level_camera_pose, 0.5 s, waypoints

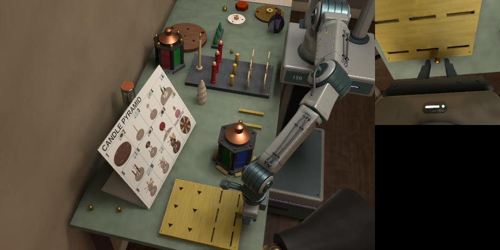R 189 1119 578, 0 100 1, 24 -1 97, 35. Base. Camera 1145, 0 76 65, 100 0 0
R547780395500600501524499597035 B500500500

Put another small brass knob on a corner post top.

R547782395500600500524500597035
